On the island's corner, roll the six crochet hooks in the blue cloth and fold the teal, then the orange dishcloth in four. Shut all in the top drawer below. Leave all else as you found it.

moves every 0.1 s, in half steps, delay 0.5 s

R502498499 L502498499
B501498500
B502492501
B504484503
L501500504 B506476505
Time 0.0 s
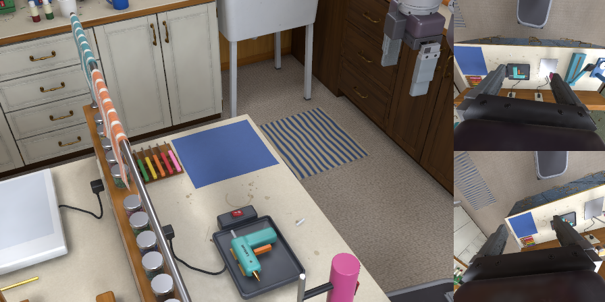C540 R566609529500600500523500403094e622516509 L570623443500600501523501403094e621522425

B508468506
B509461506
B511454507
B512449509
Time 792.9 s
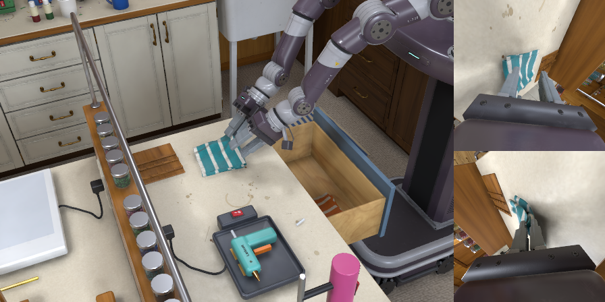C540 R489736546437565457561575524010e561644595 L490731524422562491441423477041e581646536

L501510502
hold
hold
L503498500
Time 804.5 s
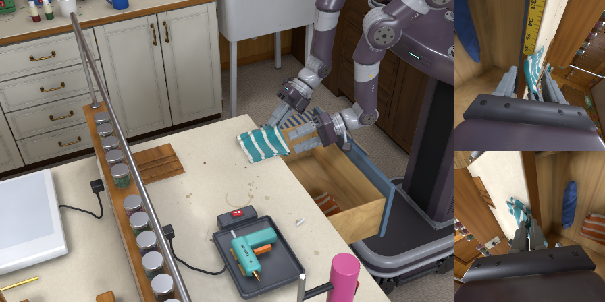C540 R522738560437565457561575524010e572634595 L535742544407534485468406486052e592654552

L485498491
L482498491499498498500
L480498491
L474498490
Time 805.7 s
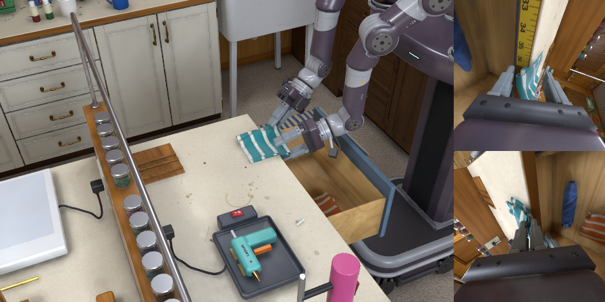C540 R522738559437565457561575524010e572634595 L523745539408535483467406487060e590657548

L503490503500500500497
L503490503
L503490500500500503497
L503490500
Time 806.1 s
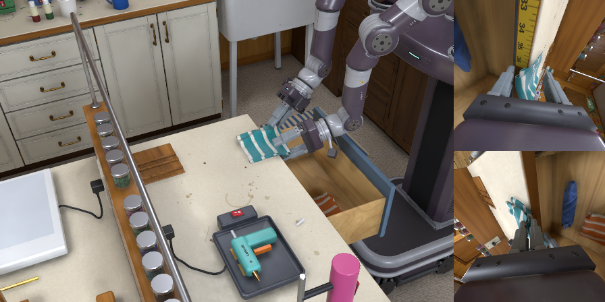C540 R522738559437565457561575524010e572634595 L523744539408535482467406487056e590657548

L503494500500500500496
L504496502
L504496502500500500496
L504496502
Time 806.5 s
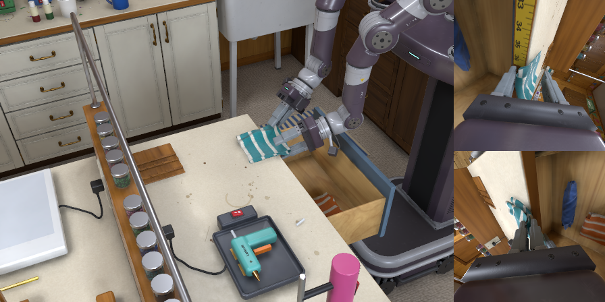C540 R522738560437565457561575524010e572634595 L524742539408534482468406487050e590655549

L504496502500500500496
hold
L503498500500500500496
L503500500
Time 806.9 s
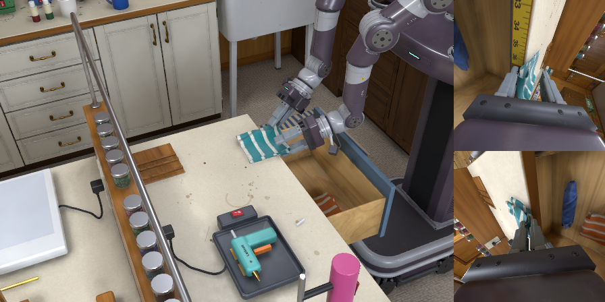C540 R522738559437565457561575524010e572634595 L524742539408534482468406487042e590654549

L504502502500500500496
hold
L503500500500500500496
L504500499
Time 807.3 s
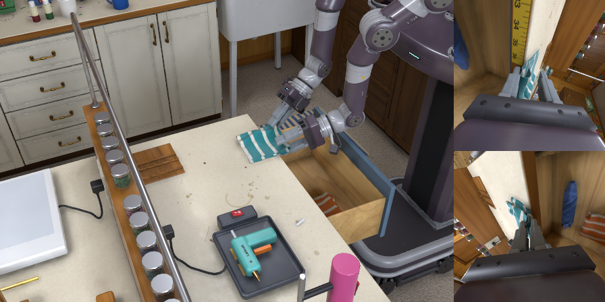C540 R522738559437565457561575524010e572634595 L524741539408534482468406487034e590654549

L506502501500500500496
hold
L501500502500500500496
hold
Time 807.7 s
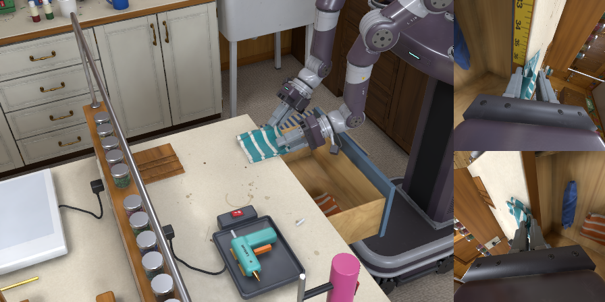C540 R522738560437565457561575524010e572634595 L525742540408534482468406487026e590655549

L503498500500500500496
L503498500
L503498500500500500496
hold
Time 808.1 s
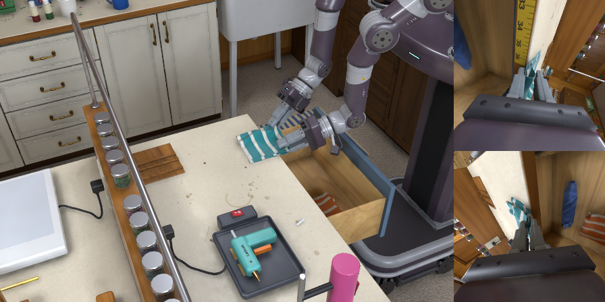C540 R522738559437565457561575524010e572634595 L525743540408534482468406487018e590655549

L500498500500500500496
L500498500
L503498500501500502497
L503498500500500500497
L500498500500500500505
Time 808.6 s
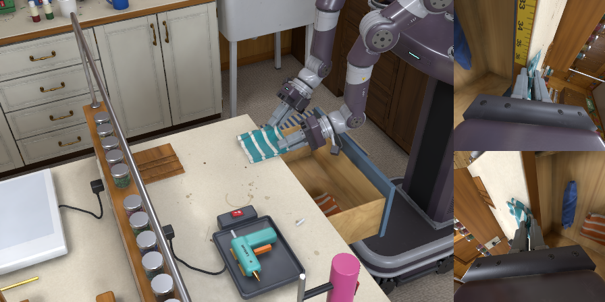C540 R522738559437565457561575524010e572634595 L525743540408535482467406487014e590655549

hold
L503500500
hold
hold
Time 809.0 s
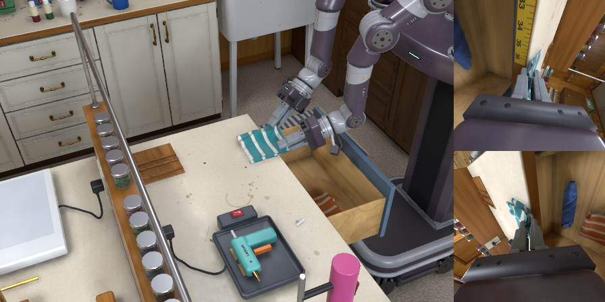C540 R522738559437565457561575524010e572634595 L525743540408534482468406487013e590655549

hold
hold
hold
hold
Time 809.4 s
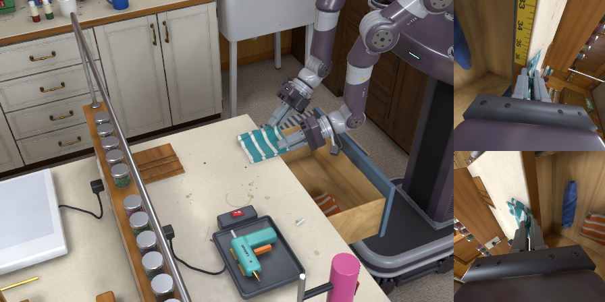C540 R522738559437565457561575524010e572634595 L525743540408534482468406487012e590655549

L502498499
hold
hold
hold
L501498502498500501490
hold
L503496500500500500500
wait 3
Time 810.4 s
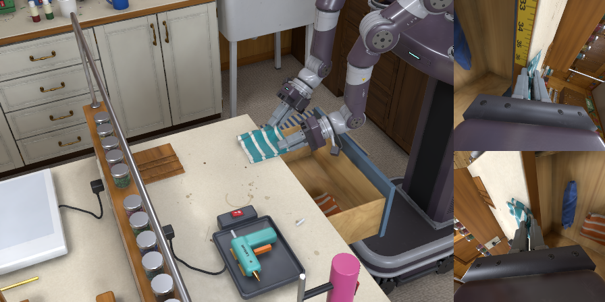C540 R522738559437565457561575524010e572634595 L525743539408534482468406487011e590655549

hold
hold
hold
R503494500500500503500 L504490502502500496500
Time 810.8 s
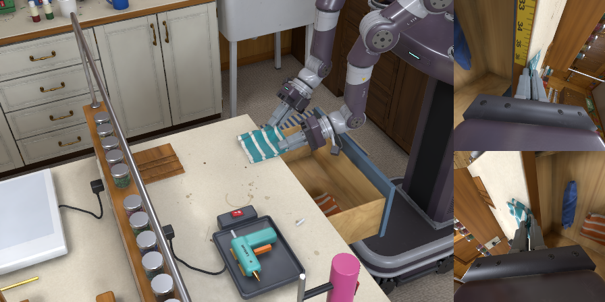C540 R522738559437565457561575524010e572634595 L525743539408534482468406487006e590655549

R504490502498500504500 L507480502504500489500
R505488503497500505500 L510478502506500488500
R505488503497500505500 L511478504506500488500
R507488502499500506500 L511480504506500488500
R508490504499500506500 L512482506504500486500
R508490504497500505500 L512484506504500486500
R509488505497500505500 L512482506506500488500
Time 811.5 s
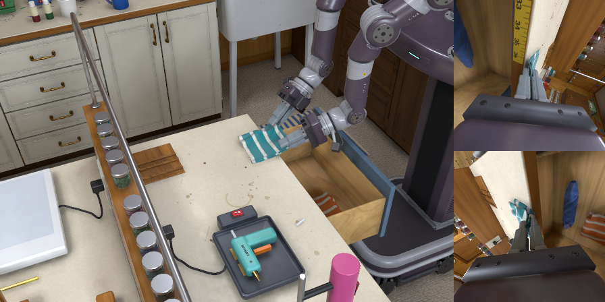C540 R523737560436563456559577524010e572634595 L526740540410540483462409485006e590649549

R511488504498500507500 L514484504506500488500
R511488504 L515486506504500489500
R512490506502500499500 L516488507504500489500
R515490506504500492500 L516490507506500488500
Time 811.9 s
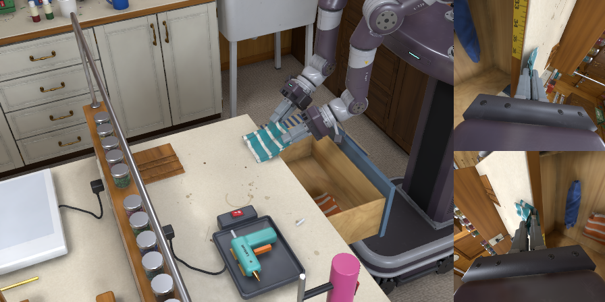C540 R524735560433560455556580522010e573633595 L529736541414549485453414481006e591640549

R518490509504502489500 L519490508506500488500
R520490509504502489500 L522488508504500489500
R523488510507500489500 L523488510504500489500
R523488510507500489500 L524490511504500489500
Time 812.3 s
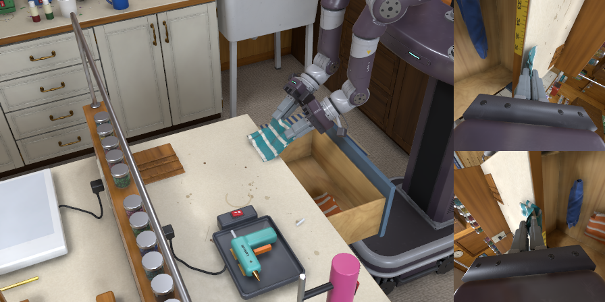C540 R526733561432557455554581522010e574633595 L531734542418556486447418479006e591634549

R522490508504502489500 L523492510504500489500
R520492509504502489500 L520494509504500489500
R519496508506500488500 L518496509506500488500
R516498507507500489500 L516498507506500488500
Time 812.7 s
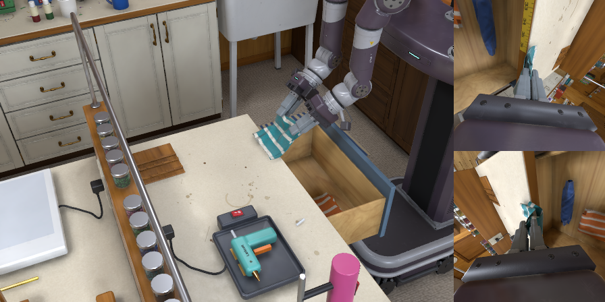C540 R529731563436564457560576524010e576627596 L536732544424563489440424476006e593628549

R512502506505502491500 L512504506504500489500
R511508504505502491500 L511508504504500492500
R508518504507502492500 L509516505504500492500
R508524504507502492500 L508524504504500492500
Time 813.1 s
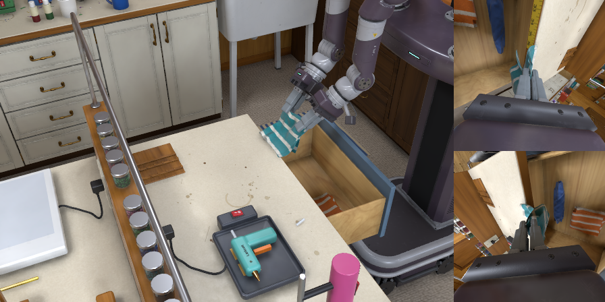C540 R534729565442571461567569527010e578621597 L540730546430571491433431473006e595622550

R509532505507502492500 L508532504504502492500
R507536505505502493500 L510538502505502491500
R505540503505502493500 L507540502505500491500
R505540503505502493500 L507540502504500492500
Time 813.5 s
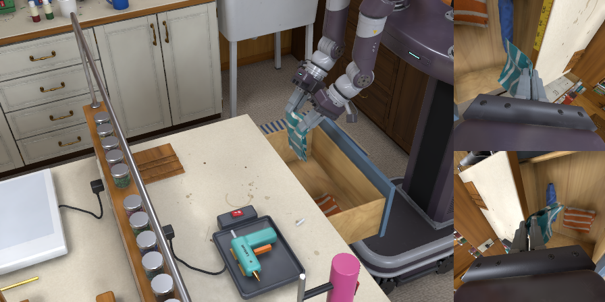C540 R536732566446577465572563529010e578620596 L543733547435576493429436471006e595621550

R504524502503502495500 L504524502502500496500
hold
R503498500 L504498502
hold
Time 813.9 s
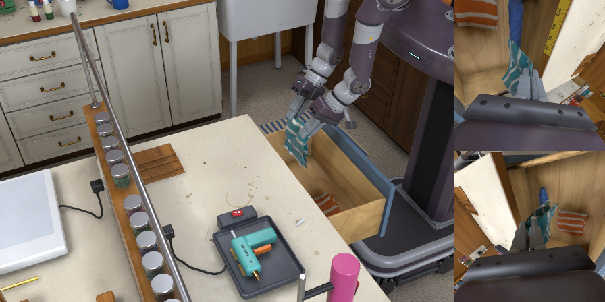C540 R537738567450581469575559530010e577623595 L544739547439579496425441470006e593625549

hold
hold
hold
hold
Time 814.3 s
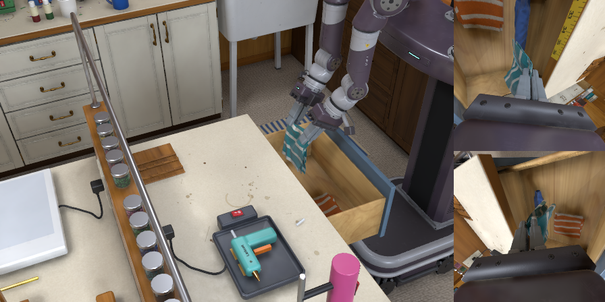C540 R538743567452583471577556531010e575627593 L544744548442581497423444469006e591629549

hold
hold
hold
hold
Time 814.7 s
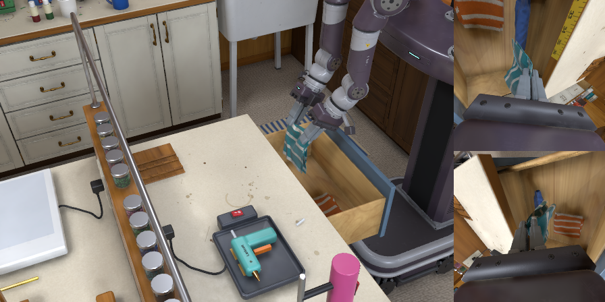C540 R538743567452583471577556531010e575628593 L544744548442581497423444469006e591629549

hold
hold
hold
hold
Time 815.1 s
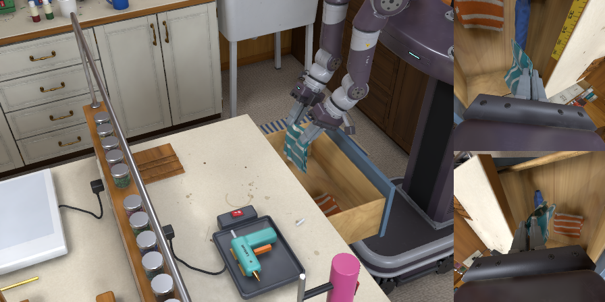C540 R538743567452583471577556531010e575627593 L544744548442581497423444469006e591629549

hold
R501502502501500502500 L500502500
R497516500 L496516498
R492530496503502503500 L490532498501502502500
R488538497504504505500 L488538497503502503500
R488538497504504505500 L488538494502502506500
R489534496504504505500 L489536496
R490534498504504505500 L489534496503502503500
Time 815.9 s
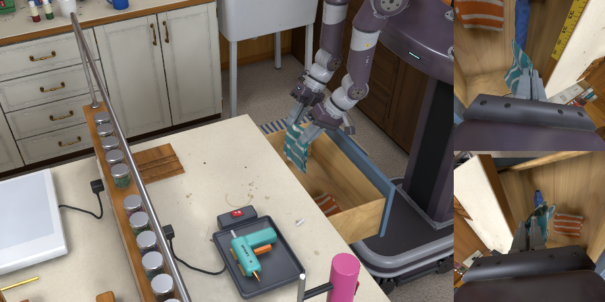C540 R538744567451583471577556531010e575629593 L544745548442581497423444469006e591631549

R489532499504502505500 L489532496503502503500
R488532497504502505500 L489532496501502504500
R486530496502502506500 L486532496499502506500
R486528496501502507500 L485530494501502507500
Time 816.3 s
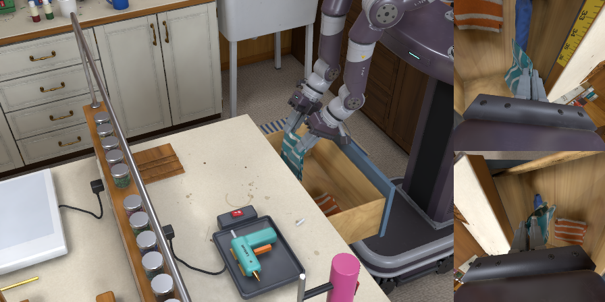C540 R535752566449582475576557531010e574638590 L541753547440580499424442469006e589641547

R485528494499502508500 L484526493501502507500
R484526493499504508500 L484526493501502507500
R486526496499504508500 L485526494499502508500
R486524496499502508500 L485524494499502508500
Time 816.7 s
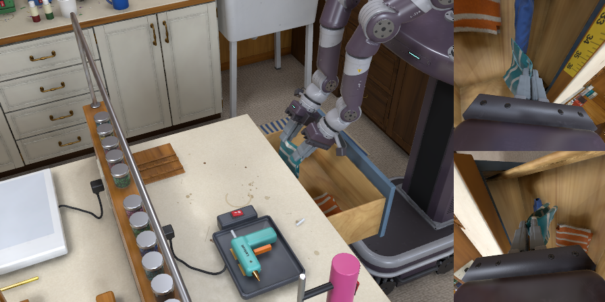C540 R532760565445581478575559531010e573646588 L538761546438578501425441470006e588649545

R490524498501502507500 L489522496499502508500
R493524498501502507500 L493524498501502507500
R497524500502502506500 L499526498501504504500
R501526502503502503500 L503526500503504503500
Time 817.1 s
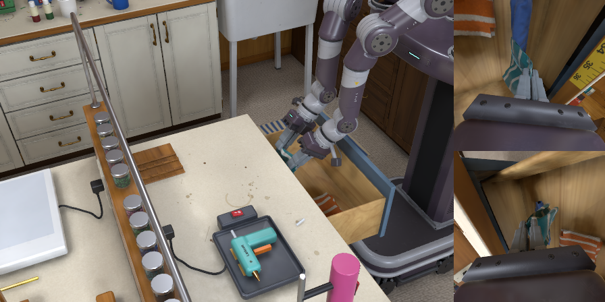C540 R528766564440578479572563529010e573655586 L534768544434575502428437471006e587658543

R504526502503504500500 L504526502503502500500
R504526502504504499500 L504524502
R501522502504502499500 L503520500503502500500
R503518503504502499500 L504518502504502499500
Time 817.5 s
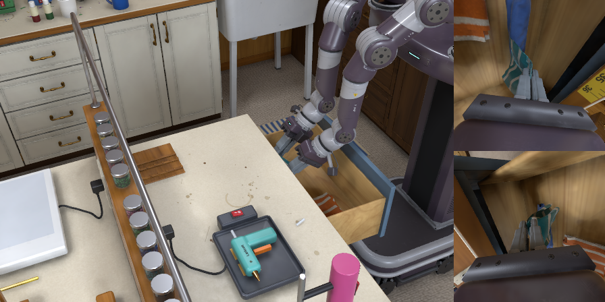C540 R526772563436574480569567528010e574663586 L531774543430572503431434472006e588666542

R505514503503502497500 L507514502505502496500
R508510504502502496500 L511512504502500493500
R515510506502500493500 L515510506502500493500
R518508509504500492500 L519506508502500493500
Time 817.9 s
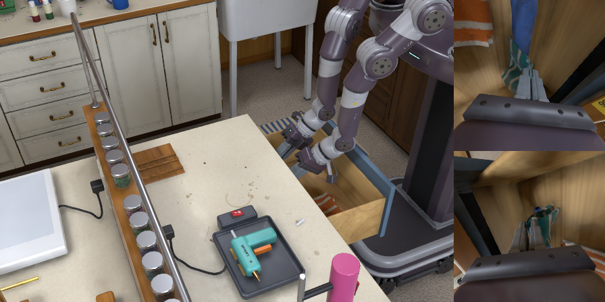C540 R526777563435575483569566528010e575667585 L532779543430571505430434472006e589671541

R520508509504500492500 L522506508502500493500
R519508508502500493500 L521508507504500492500
R519508508504500492500 L519508508504500492500
R519508508505500491500 L519508508504500492500
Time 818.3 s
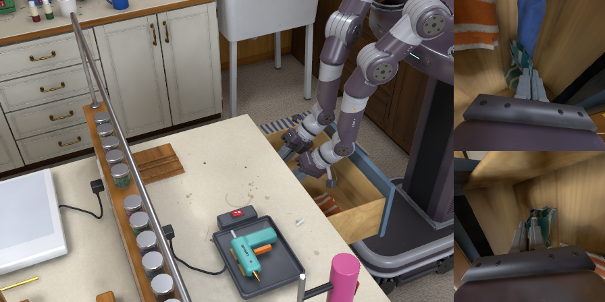C540 R527781564437577486571564529010e575670584 L533783544432573508428437471006e590674541

R518508509502500490500 L519508508502500490500
R518508509502500490500 L519508508504500489500
R516508507504500489500 L519506508505500491500
R518508506505500491500 L521508507505500491500
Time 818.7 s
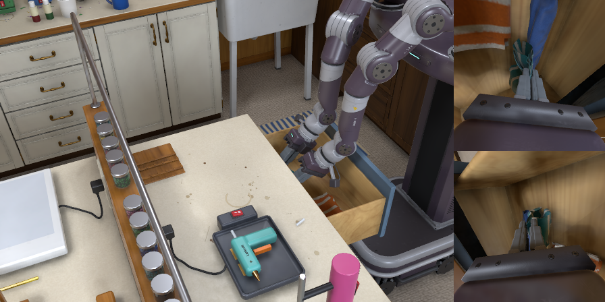C540 R531783565442580488575559531010e575670584 L537785545437577509425442469006e589673541

R519508508504500492500 L521508507504500489500
R519508508502500490500 L519506508502500490500
L512502506
L504500502
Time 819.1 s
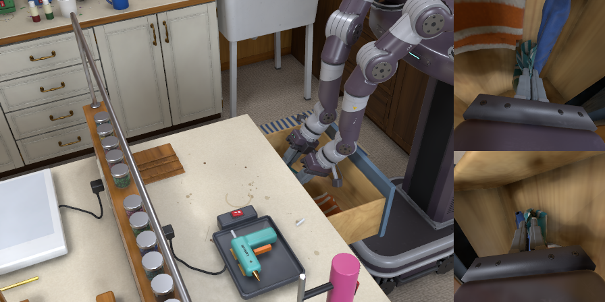C540 R535785567448585490579552532010e575669584 L541787547442581511421448468006e589673541

R501498502
hold
hold
hold
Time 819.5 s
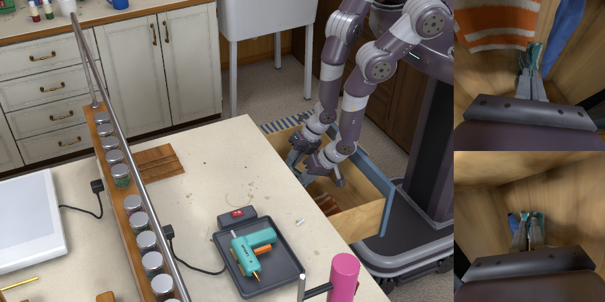C540 R538787568454588492582546533010e575669583 L545789549448584514418454467006e589673541

hold
hold
hold
hold
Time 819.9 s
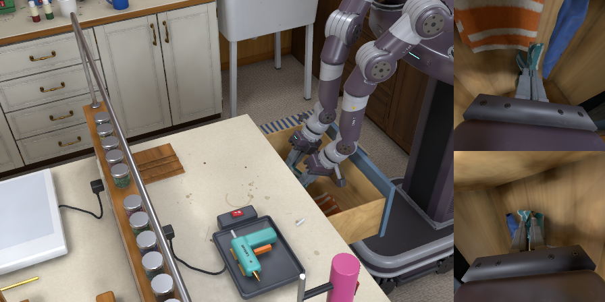C540 R538787568454588492582546533010e575669583 L545789549448584514418454467006e589673541

hold
hold
hold
hold
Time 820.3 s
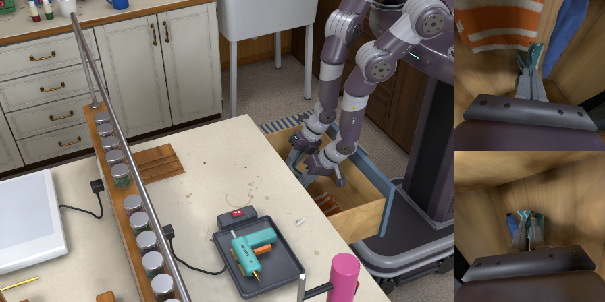C540 R538787568454588492582546533010e575669583 L545789549448584514418454467006e589673541

hold
hold
hold
hold
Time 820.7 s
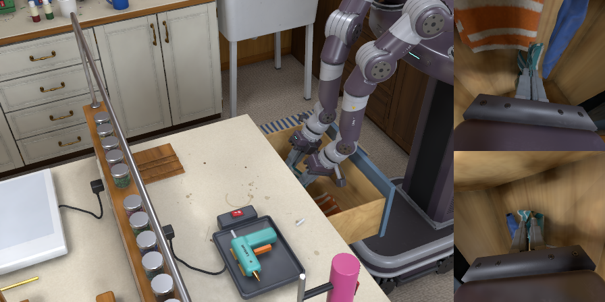C540 R538787568454588492582546533010e575669583 L545789549448584514418454467006e589673541

hold
hold
hold
hold
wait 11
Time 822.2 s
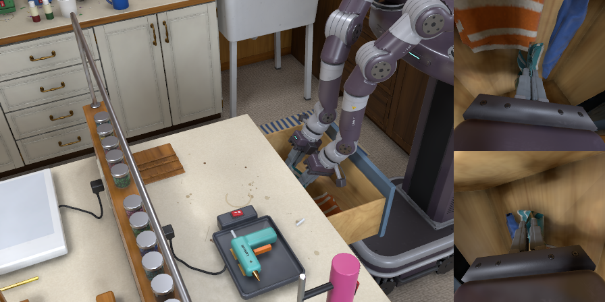C540 R538787568454588492582546533010e575669583 L545789549448584514418454467006e589673541

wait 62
R493498498501500502500 L492498496
R483498495501500504500 L482498494498502504500
R479498493498500507500 L478498492499502506500
R479500493497500505500 L481498492499500506500
R485500494498500504500 L484500493498500507500
R486500496499502506500 L487500493498500507500
R490500498498502507500 L491498495497500505500
R494500499497500505500 L496500498498500504500
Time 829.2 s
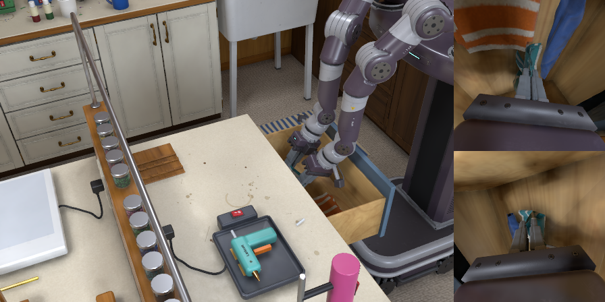C540 R536787567452587492581547534010e574670584 L542789548447583514418453468006e589674540

R497504500 L497504500
R500508500502500499500 L500508500500500500500
R501514502 L503514500500500497500
R501516502500500497500 L503516500
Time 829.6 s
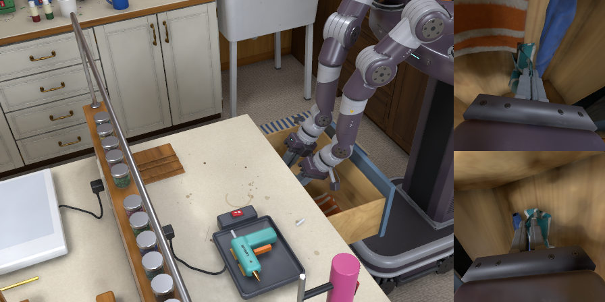C540 R532788566449585491580551532010e574672584 L538790546443581513420449468006e589676540

R501516502500500497500 L501514502500500497500
R503512503502500496500 L503512500502500496500
R505510503503500495500 L507510502503500495500
R508506504504500492500 L511506504504500492500
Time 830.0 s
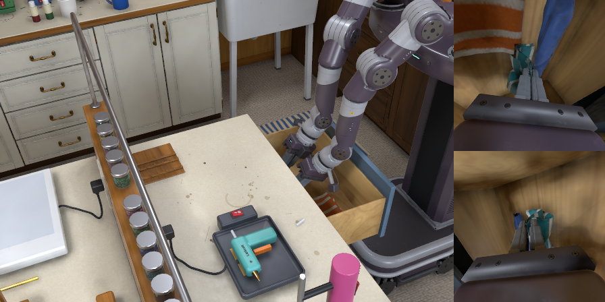C540 R532789565448585491579552532010e574674584 L538791546443581512420448468006e590678540

R515506506502500490500 L515504506502500490500
R519504508502500490500 L521504507502500490500
R523504510505500491500 L525504508505500491500
R524504511505500491500 L526502510505500491500
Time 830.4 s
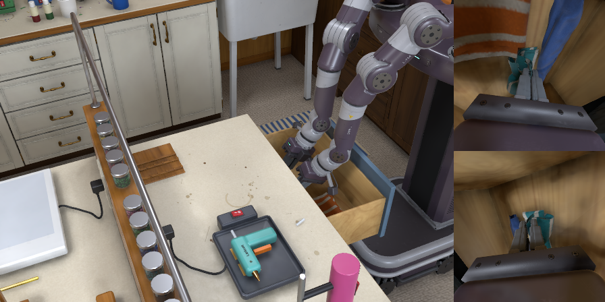C540 R532793566450586492580550533010e574676585 L538794546444582513419450468006e590681540

R524504511504500489500 L526502510504500489500
R522504511502500490500 L524504511504500489500
R522506511504500492500 L523504510504500492500
R520506509504500492500 L522504508504500492500
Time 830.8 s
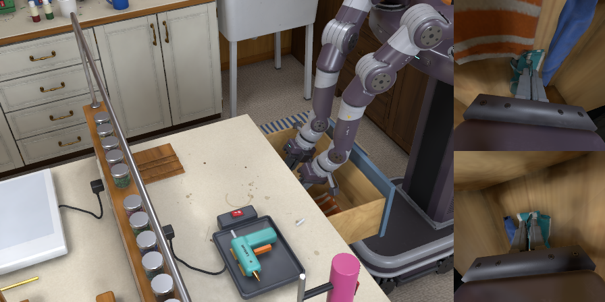C540 R535794567457590494584543534010e573676584 L541796547450585515416457467006e589680540

R519504508504500492500 L519504508504500492500
R520506509502500490500 L520506509504500492500
R520506509502500490500 L522506508502500490500
R519506508504500492500 L522506508502500490500
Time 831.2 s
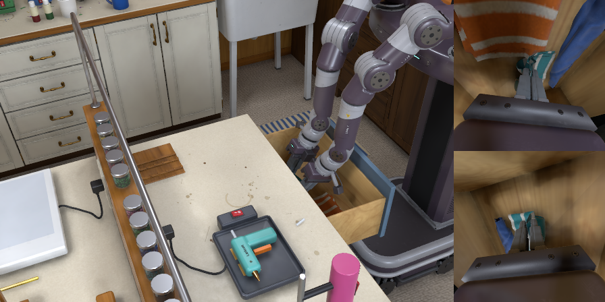C540 R540796569463593497587535535010e573675583 L546798549457588518413465465006e588679540

R519508508504500492500 L519506508504500492500
R518506509504500492500 L519506508504500492500
R512502506 L512502506
R505500503
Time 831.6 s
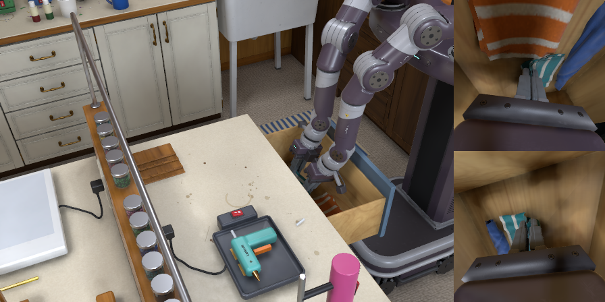C540 R544797570469595499589529536010e572675583 L550799551462590520411471464006e587679540

hold
hold
hold
hold
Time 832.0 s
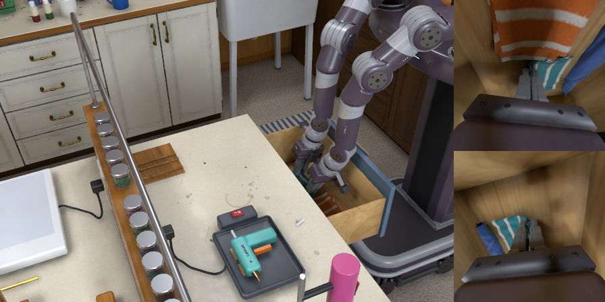C540 R547799572475597502590523537010e572675582 L554801552468592522410477463006e587680540

hold
R500498503
hold
hold
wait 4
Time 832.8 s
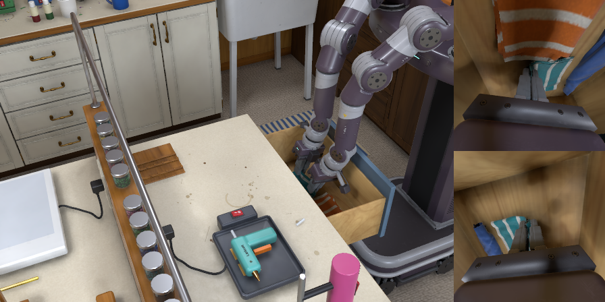C540 R547799572475597502590523537010e571675582 L554801553468592522410477464006e587680540

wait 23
R503500503502500499500 L503498500502500499500
R505500506504502499500 L504498505503500497500
R506500508504502499500 L506498508
R506500508504502499500 L506498508503502497500
R506500508504502499500 L505498509
R508502509506500498500 L506498508504500499500
R506502508506500498500 L509500508503500497500
